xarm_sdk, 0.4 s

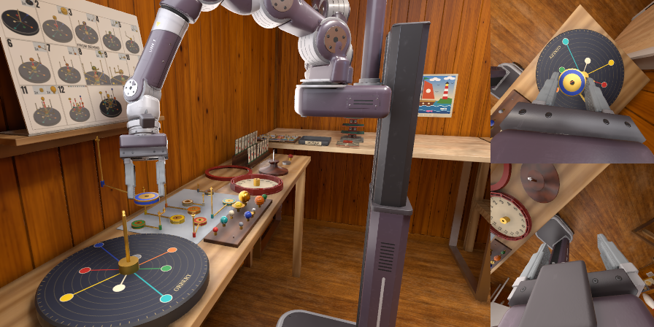R 177 -446 297, 0 0 -100, -47 -88 0, 94. L 374 528 206, -21 33 -92, 85 53 0, 50. Base. Camera -37 1040 426, 33 -91 -24, -94 -34 0
right.set_servo_cartesian([177.1, -445.7, 297.5, 180.0, 0.1, -28.2])
right.set_gripper_position(850)
left.set_servo_cartesian([373.9, 528.2, 206.1, -179.7, -23.4, 122.1])
left.set_gripper_position(451)
base.move(0.0, 0.0, 0.0)

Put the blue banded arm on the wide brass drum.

right.set_servo_cartesian([177.3, -445.5, 297.5, 180.0, 0.2, -28.2])
left.set_servo_cartesian([408.1, 559.0, 202.1, -180.3, -24.1, 113.1])
left.set_gripper_position(359)
base.move(-0.1, 0.0, 0.0)
